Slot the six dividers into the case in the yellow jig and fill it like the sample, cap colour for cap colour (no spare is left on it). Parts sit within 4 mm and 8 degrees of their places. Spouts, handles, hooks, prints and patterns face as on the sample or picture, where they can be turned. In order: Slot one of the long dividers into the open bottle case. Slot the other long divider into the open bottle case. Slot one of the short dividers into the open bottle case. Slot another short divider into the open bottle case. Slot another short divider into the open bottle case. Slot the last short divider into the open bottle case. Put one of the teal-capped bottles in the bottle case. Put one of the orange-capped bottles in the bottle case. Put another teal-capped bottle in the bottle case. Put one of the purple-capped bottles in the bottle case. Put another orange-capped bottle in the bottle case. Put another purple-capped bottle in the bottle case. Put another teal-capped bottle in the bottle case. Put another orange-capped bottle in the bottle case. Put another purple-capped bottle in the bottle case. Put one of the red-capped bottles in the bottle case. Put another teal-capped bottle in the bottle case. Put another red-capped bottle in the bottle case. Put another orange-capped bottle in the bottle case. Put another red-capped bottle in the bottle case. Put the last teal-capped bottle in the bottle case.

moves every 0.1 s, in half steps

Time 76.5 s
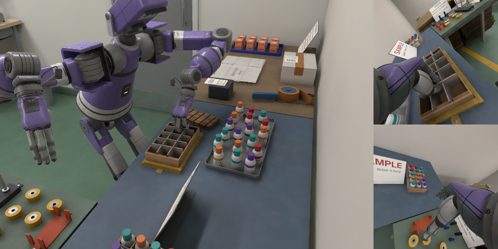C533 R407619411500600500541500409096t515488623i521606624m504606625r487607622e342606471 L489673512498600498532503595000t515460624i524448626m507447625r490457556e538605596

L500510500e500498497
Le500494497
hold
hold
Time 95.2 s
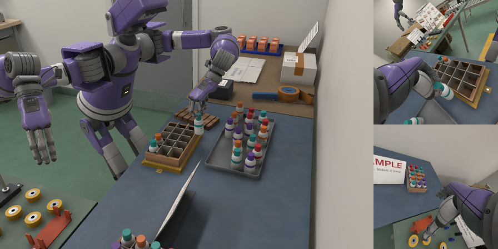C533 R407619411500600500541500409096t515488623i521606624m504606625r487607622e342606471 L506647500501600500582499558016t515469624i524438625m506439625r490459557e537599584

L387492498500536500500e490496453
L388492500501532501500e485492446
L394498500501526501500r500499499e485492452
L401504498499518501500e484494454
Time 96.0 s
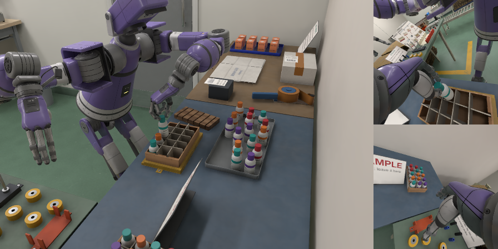C533 R407620411500600500541500409096t515488623i521606624m504606625r487607622e342605472 L473649500500600500594500534016t515469624i524438625m506439625r490457556e533598569

Lt501491498i498506498m500504499r500499500
hold
hold
L500496500500500503500
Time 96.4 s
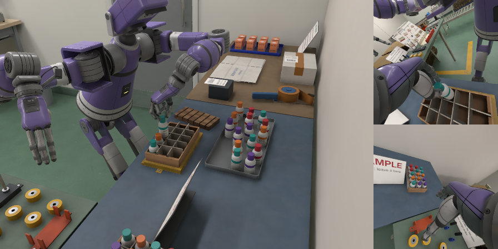C533 R407619411500600500541500409096t515488623i521606624m504606625r487607622e342605472 L473649500500600500594500534017t515470624i524438625m506439625r490457556e533598569

L501494501500500506500
L503492500500500506500
L503492500
L500494500500500503500
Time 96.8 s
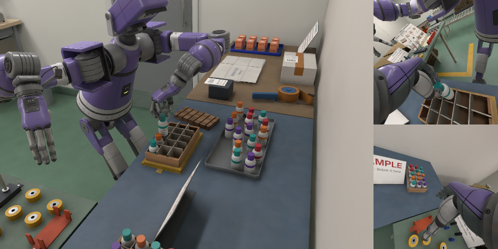C533 R407619411500600500541500409096t515488623i521606624m504606625r487607622e342605472 L474648500497600500594503534017t515470624i524438625m506439625r490456556e533599570

L500498500
hold
hold
L500504500500500497500
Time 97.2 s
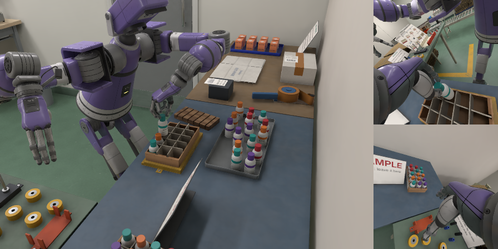C533 R407619411500600500541500409096t515488623i521606624m504606625r487607622e342605472 L474648500496600500594504534017t515470624i524438625m506439625r490456556e533599570

L499508501
L499516501
L500526500
L500538500
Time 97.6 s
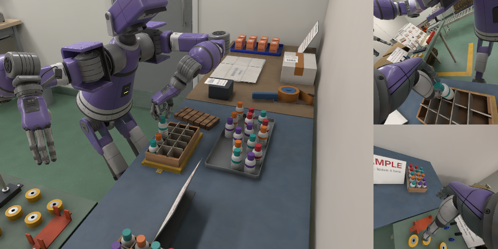C533 R407619411500600500541500409096t515488623i521606624m504606625r487607622e342605472 L474651500497600500594503534017t515470624i524438625m506439625r490456556e533601570

L500544500e500518497
L499546501e499516496
L500544500
L500532500
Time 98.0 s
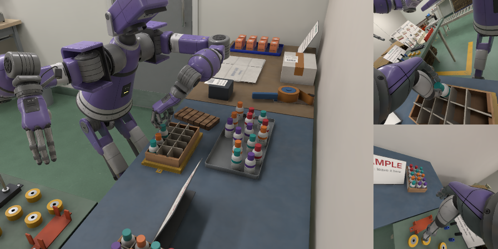C533 R407619411500600500541500409096t515488623i521606624m504606625r487607622e342605472 L474661500497600500594502534017t515470624i524438625m506439625r490456556e533605569

L500522500
L500510500
hold
L500502500
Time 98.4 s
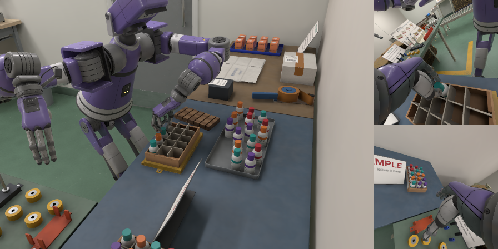C533 R407619411500600500541500409096t515488623i521606624m504606625r487607622e342605472 L473663500497600500594503534017t515470624i524438625m506439625r490456556e533607569

hold
Lt501493498i499504499m500503499
L500504500t500497500i500502500m500501500
Lt500501500i500499500m500499500
Lt500501500i500499500m500498500
L500500500t500502500i500498500m500498500
L500488500t500502500i500498500m500497500
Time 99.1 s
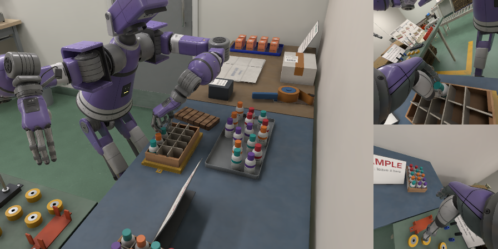C533 R407620411500600500541500409096t515488623i521606624m504606625r487607622e342605472 L473664500497600500594503534021t515472624i524436626m506437625r490456556e533607569

L504474501t500506500i500494500m500493500r500501501
L524460507t500507500i500492500m500491500r500502505
L550454512500498500500r500501505
L578466520500490500500r500501505e515478551
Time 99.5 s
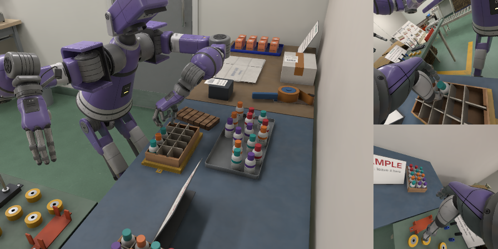C533 R406620411500600500541500409096t515488623i521606624m504606625r487607622e342605472 L479656501497600500594503534035t515478625i524428626m506428625r490458560e535604573

L592482526501482499500r500501505e518484568
L599492527500476497500r500501504
L602496527501472499500r500501503
L604498526501472499500r500501502
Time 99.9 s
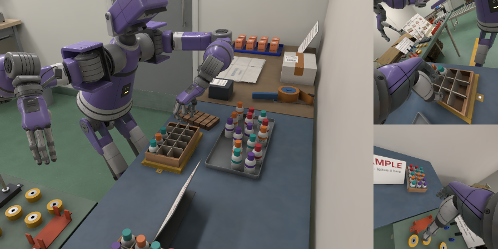C533 R407620411500600500541500409096t515488623i521606624m504606625r487607622e342605472 L499654507498600499587502549037t515479625i524427626m506427626r490459565e538603588

L599500527501474499500
L601498526500472497500e502496552
L601498526500472497500e501494545
L601498526501472499500e499496538
